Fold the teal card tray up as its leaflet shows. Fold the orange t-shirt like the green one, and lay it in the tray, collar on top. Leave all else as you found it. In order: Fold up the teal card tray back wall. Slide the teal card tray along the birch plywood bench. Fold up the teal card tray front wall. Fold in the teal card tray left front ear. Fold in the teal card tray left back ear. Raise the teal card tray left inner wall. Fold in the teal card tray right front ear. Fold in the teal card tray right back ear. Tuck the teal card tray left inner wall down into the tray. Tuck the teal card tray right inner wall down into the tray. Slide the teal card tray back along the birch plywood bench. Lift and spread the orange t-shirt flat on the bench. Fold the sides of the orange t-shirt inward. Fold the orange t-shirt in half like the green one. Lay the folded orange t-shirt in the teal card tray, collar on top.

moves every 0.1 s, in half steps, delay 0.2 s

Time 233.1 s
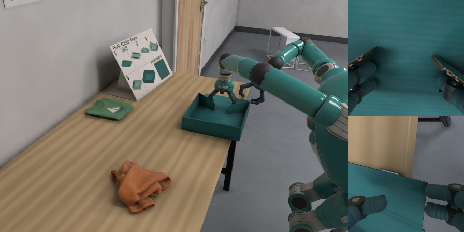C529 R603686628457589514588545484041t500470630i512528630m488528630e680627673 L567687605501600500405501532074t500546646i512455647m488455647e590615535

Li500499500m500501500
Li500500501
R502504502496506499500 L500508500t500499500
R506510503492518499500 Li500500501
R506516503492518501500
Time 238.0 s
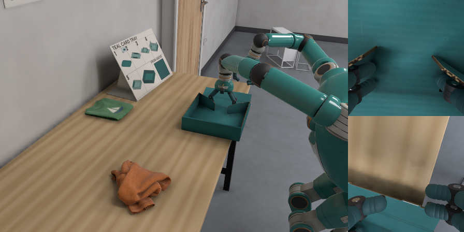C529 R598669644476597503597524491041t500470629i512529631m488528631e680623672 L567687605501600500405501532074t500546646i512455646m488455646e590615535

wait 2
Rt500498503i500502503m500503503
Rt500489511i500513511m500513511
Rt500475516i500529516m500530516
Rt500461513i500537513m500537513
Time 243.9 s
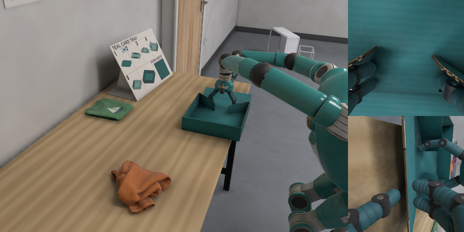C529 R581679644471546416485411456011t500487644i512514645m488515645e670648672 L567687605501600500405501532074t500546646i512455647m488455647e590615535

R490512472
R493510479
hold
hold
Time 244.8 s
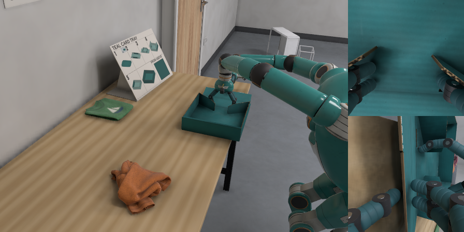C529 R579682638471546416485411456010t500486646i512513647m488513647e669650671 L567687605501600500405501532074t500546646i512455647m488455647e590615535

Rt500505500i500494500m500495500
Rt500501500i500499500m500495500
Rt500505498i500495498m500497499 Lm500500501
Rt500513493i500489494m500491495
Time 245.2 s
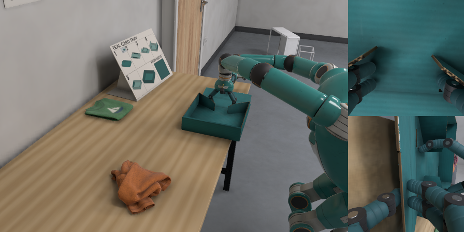C529 R579682638471546416485411456001t500490646i512508648m488508647e669650671 L567687605501600500405501532074t500546646i512455647m488455647e590615535

Rt500521489i500484492m500486493
Rt500521488i500484492m500485492
Ri500484492
hold
hold
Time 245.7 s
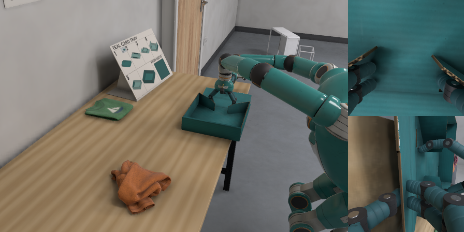C529 R579682638471546416485411456000t500492645i512507646m488507646e669650671 L567687605501600500405501532074t500546646i512455647m488455647e590615535

R498492498 L500496502
R498484498 L501484504
R500486498 L504478515m500500499
L509478523m500500499
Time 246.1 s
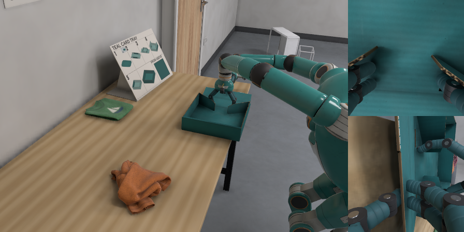C529 R578681637471546416485411456000t500492645i512507646m488507646e669650671 L567686605501600500405501532074t500546646i512455647m488455647e590615535

R500500500 L510480528i500501499
L508478527
L506468517
L503456506
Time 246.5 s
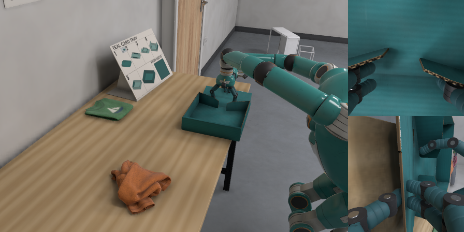C529 R578680637471546416485411456000t500492645i512507646m488507646e669649671 L569681610501600500405501532074t500546646i512455647m488455647e594615539

L499450496i500499500
L494452483
L485468460
L478490437
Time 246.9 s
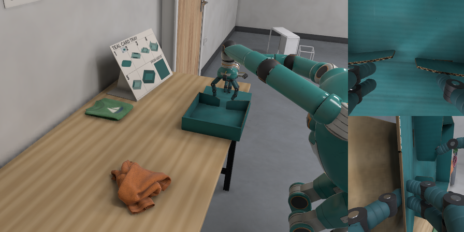C529 R578680637471546416485411456000t500492645i512507646m488507646e669650671 L569672611500600500405500532074t500546646i512455646m488455647e597614542

L472510420e447452414
L471522413
L471528411
L473530416
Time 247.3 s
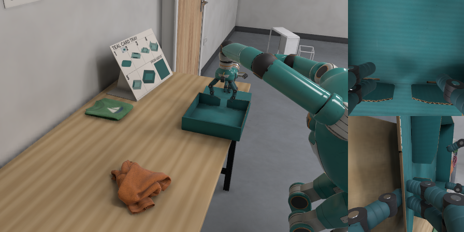C529 R578679637471546416485411456000t500492645i512507646m488507646e669649671 L564671596500600500405500532074t500546646i512455646m488455647e588604528

L479532433
L485534450
L487536458
L487536462
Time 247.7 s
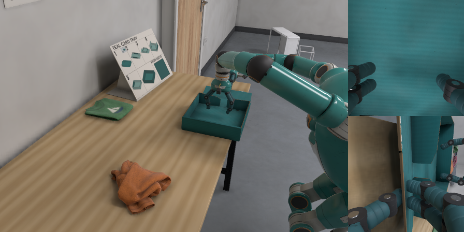C529 R578680637471546416485411456000t500492645i512507646m488507646e669649671 L559677580500600500405500532074t500546646i512455646m488455647e579600511

L491530477
L497526492
L500524498
L500520498
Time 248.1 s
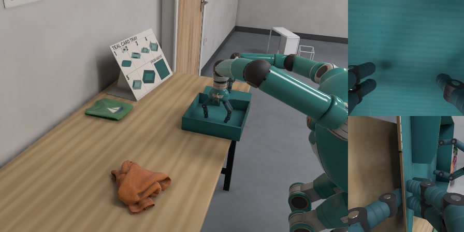C529 R578680637471546416485411456000t500492645i512507646m488507646e669649671 L557684574501600500405500532074t500546646i512455646m488455647e576602505

L500512500
hold
Li500500501
hold
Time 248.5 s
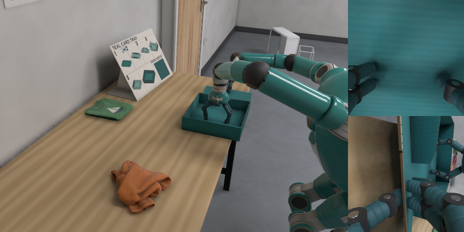C529 R578680637471546416485411456000t500492645i512507646m488507646e669649671 L557687574501600500405501532074t500546646i512455646m488455646e576604505

R500498500502500498500
R497488496509500495500 Lm500500501
R495478489517500494500 Lt500499500
R494470483523500493500
R493468479527500492500e492456501 Li500500501
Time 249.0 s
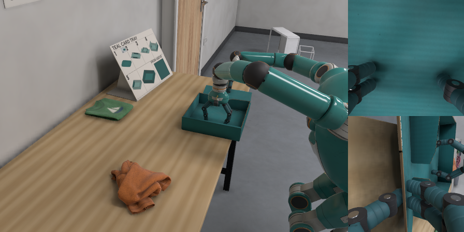C529 R578678636472551418483414452000t500492645i512507646m488507646e668648671 L557687574501600500405501532074t500546646i512455646m488455646e576604505

R491466475528500490500e480456499 Lm500500501
R492468473530500490500 Le502498500
R490470468530500490500
R488470466530500490500
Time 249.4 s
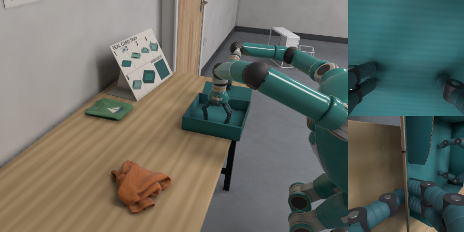C529 R577671632476568430477426436000t500493645i512507646m488507646e666639672 L557687574502600500405501532073t500546646i512455647m488455647e575604505

R489474464532500488500
R487476462532500490500
R487480460532500490500 Lm500501500
R485482460534500488500
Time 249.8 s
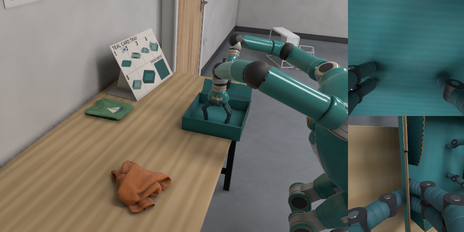C529 R574665625482584448472445421000t500493644i512507646m488507646e658634670 L557687574502600500405502532073t500546646i512455647m488455647e576603506

R485486458534498486500
R483490457534498486500
R484492455534500488500 Lt500501500
R484496455532500490500
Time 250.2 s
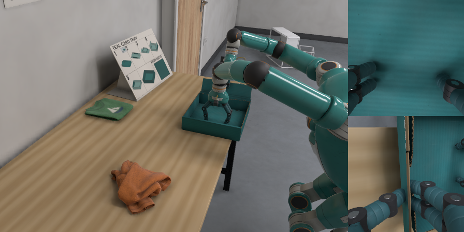C529 R571662617491595471469469410000t500493644i512507647m488507646e645630664 L557687574502600500405502532073t500546646i512455647m488455647e576603506

R485500460529500492500 Li500499500
R487502464525500491500t500518491i500483492m500484492e453472457
R488504468521500491500e461470460
R491504475517500492500e466480465
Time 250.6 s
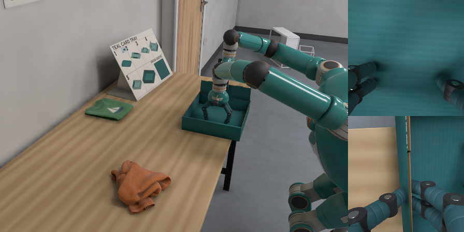C529 R569661609498600494467493406000t500493644i512507647m488507646e631626654 L557687574502600500405502532074t500546646i512455647m488455647e576603506

R494502483510498497500e485488480
L500510500
R499500494
Lt500499500
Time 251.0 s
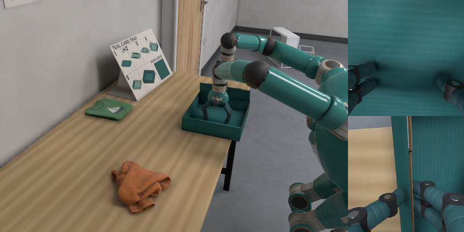C529 R567662606502600506467506406000t500493645i512507647m488507646e624621648 L557687573501600500405501532074t500546645i512455646m488455646e576603506

hold
R499502496496500499500t500514493i500487494m500488494
R503500508488500502500t500505498i500496498m500496498e520496519 Li500501500
R509498523479500505500t500499500i500501500m500501500e541490538
R514498534475500509500t500498500i500502500m500502500e552500547
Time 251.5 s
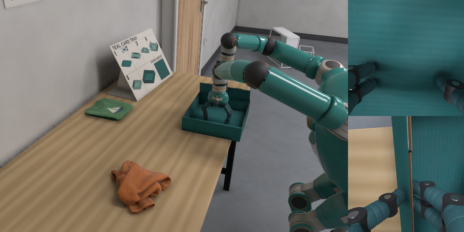C529 R567662606502600505467506406000t500493645i512507647m488507646e624621648 L557687573501600500405501532074t500546645i512454646m488455646e576603505

R515502540473500508500t500497500i500503500m500503500e558514550
R514504544471498508500t500496500i500504500m500504500e562516549 Li500501501
R514502546468498510500t500487500i500513500m500512500e563516545
R516504548468500510500t500476500i500520500m500519500e567524543 Lm500501501
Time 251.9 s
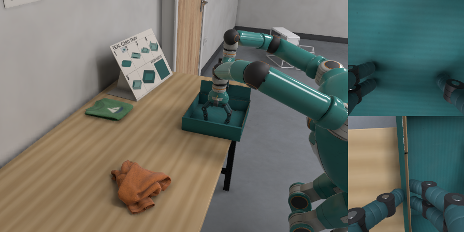C529 R570661612496599488467488406002t500490645i512509647m488509647e635621657 L557687573501600500405501532074t500546645i512454646m488455646e576604505

R517506551470500510500t500472498i500520499m500520500
R516504548470500510500t500476498 Li500501501
R514502546473500508500t500493500
R514496546477500507500t500504501i500503500 Li500502500
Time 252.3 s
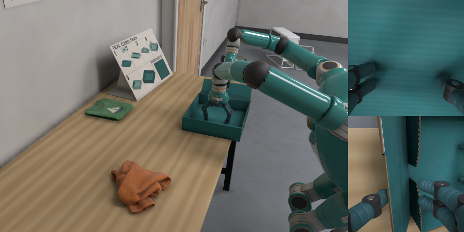C529 R573662622489593466470464412040t500468645i512526647m488525647e649625666 L557687573501600500405501532074t500546645i512455647m488455647e576603505

R512490544481500506500t500508501
R514490546485500504500t500506501
R516492548487500504500 Lt500501500
R517510555
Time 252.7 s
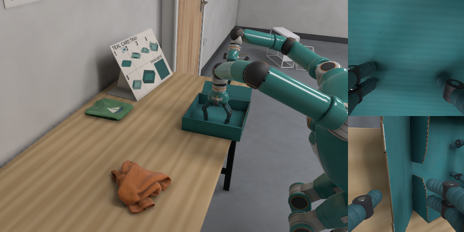C529 R576661631483585450472447420052t500463645i512533646m488533647e659627670 L557687573502600500405502532073t500546645i512455647m488455647e576603506

R518530559
R517552553
R513562538
R502558512
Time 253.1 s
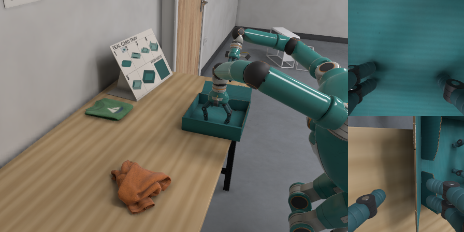C529 R580662643481582446473442423050t500466646i512533647m488533647e665627671 L557687573502600500405502532074t500546645i512455647m488455647e576603505

R495542491
R496524487500500500500
Lt500499500
hold
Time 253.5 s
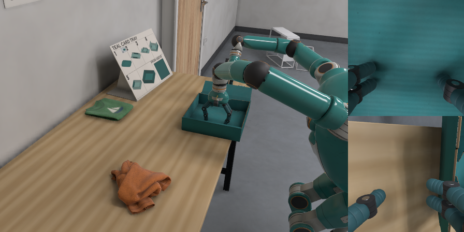C529 R582674647482582446473442423050t500466646i512533647m488533647e667630672 L557687573502600500405502532074t500546645i512455647m488455647e576603505

hold
R492502481e496496499 Lt500500501
R485502464e488496498 Lt500501500
R485490462504500497500 Lt500501500
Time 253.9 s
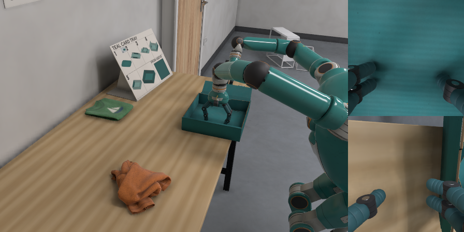C529 R582675646481582446473442423050t500466646i512533647m488533647e667631672 L557687573502600500405502532074t500546645i512455647m488455647e576603505

R488478468511500495500 Lt500500499
R488470470517500494500
R488470466521500493500
R487472464523500493500 Lm500500499
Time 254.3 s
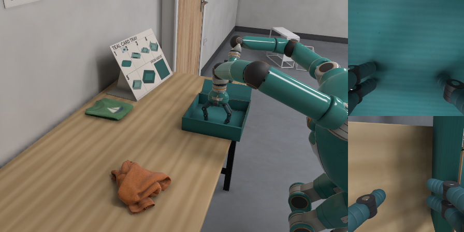C529 R579672638483585450472447420049t500466646i512533647m488533647e664629671 L557687573502600500405501532074t500546645i512455647m488455647e576603505

R487474464525500491500 Lt500500501m500500499
R487474462525500491500 Lm500499500
R485476462527500492500 Lm500500501
R485482462527500492500m500501500 Lt500501500
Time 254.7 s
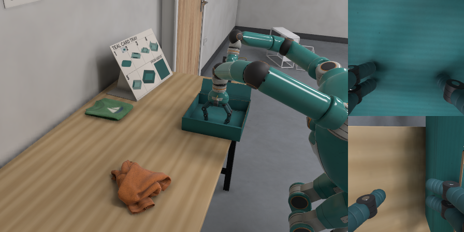C529 R576666630489593466469464412049t500466646i512533647m488533647e656627668 L557687573501600500405501532073t500546645i512455646m488455646e576603506

R485484460525500491500i500501500 Li500502501
R485486460523500491500
R485488462523500491500t500498500i500503500m500503500e446480463
R486494466521500493500i500504500m500504500
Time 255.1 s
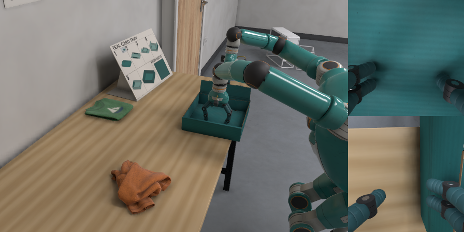C529 R573662622495599485468484407049t500466646i512532647m488532647e644624663 L557687573501600500405501532074t500546646i512455646m488455646e576603506

R488498468517500494500
R488506470i500504500m500504500
R488512468502500498500m500504500
R488518470
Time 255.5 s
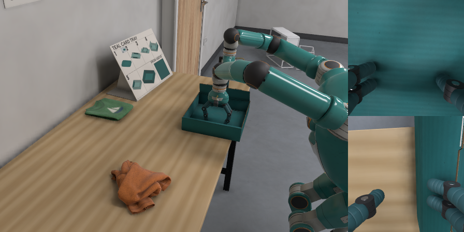C529 R571660615500600499467499406052t500464646i512534647m488534647e633621656 L557687573501600500405501532074t500546645i512455647m488455647e576603506

R490522470m500504500
R491526475i500505501
R493528479
R492530483m500506501
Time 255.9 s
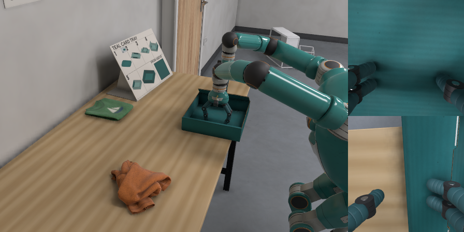C529 R569663609500600500467500406052t500464646i512533646m488533646e629622652 L557687573501600500405502532074t500546645i512455647m488455647e576603506

R494532487 Lt500499500
R497534492
R499534494t500501500i500502501m500502501 Lm500499500
R499532496t500506499i500496500m500496500
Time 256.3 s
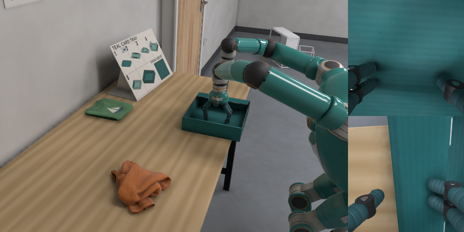C529 R568669606500600499467499406054t500464646i512535647m488535646e627624651 L557687573502600500405501532074t500546645i512455647m488455647e576603506

R498530500t500513497i500489498m500489498
Rt500520495i500483497m500483497
R500510502t500497501i500500501m500499500
R500506500500500500500t500493502i500505501m500504501 Lt500500501
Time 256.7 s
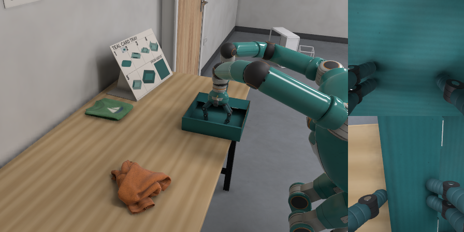C529 R567674605500600499467499406043t500471644i512531646m488531646e626627651 L557687573501600500405501532074t500546645i512455647m488455646e576603506

Rt500491502i500509502m500508502 Lt500500501
Ri500508501 Lt500501500i500501501m500499501
Rt500499500m500502500
R500506502t500505500i500497500m500495500
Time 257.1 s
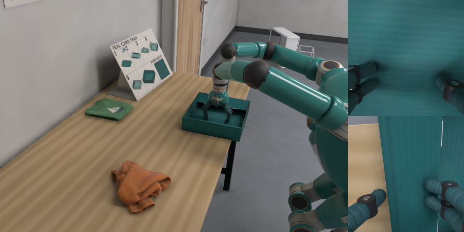C529 R567674605500600499467500406049t500466646i512532647m488532647e626628651 L557687573501600500405501532073t500546646i512455647m488455646e576603506

R499512504t500505498m500496499 Lt500500499
R499518506t500515496i500487497m500489498 Lt500499500
R499524506t500526491i500478494m500479494e502502502 Li500501500
R501528506t500529489i500475493m500475493 Lm500499500
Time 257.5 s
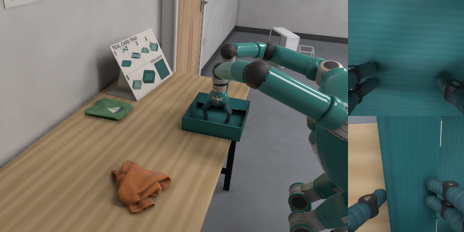C529 R567675605500600499467499406046t500469645i512532647m488531646e626628651 L557687573501600500405501532074t500547645i512455647m488455647e576603506

R501530504t500527489i500479493m500478493
R500532500t500527489i500483495m500483495
R498532498i500485495m500484495
R498530498t500522492m500487496
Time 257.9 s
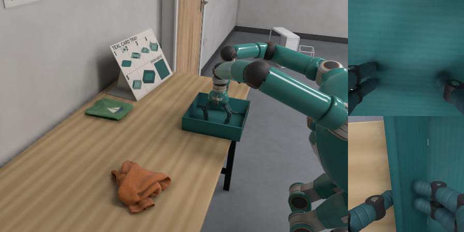C529 R568678607500600500467500406017t500481641i512515642m488515642e627628652 L557687573501600500405501532073t500546646i512455647m488455647e576604506

R500530500
R502532502
R501534504
R501536504
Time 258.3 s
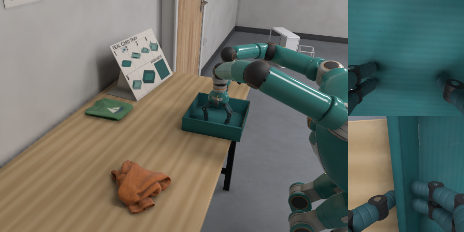C529 R568679607499600500467499406012t500484640i512513642m488513642e628629653 L557687573501600500405501532073t500546646i512456647m488455647e576604506

R501536504
hold
Li500499500m500498500
hold
R502534502t500517493i500489497m500488496
R500526500t500512496i500493498m500492498
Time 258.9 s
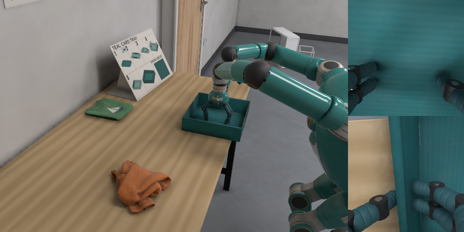C529 R568679608498600499467499406011t500485640i512514642m488514642e629629653 L557687573501600500405501532073t500546646i512456646m488455646e576604506

R498516498t500509498i500496500m500495500
R499516496t500507499i500498500m500497500 Li500499501m500498501
Rt500506499m500498500 Lt500501500
R500522498t500505500i500500501m500500501
R500528500t500504499i500502501m500501501
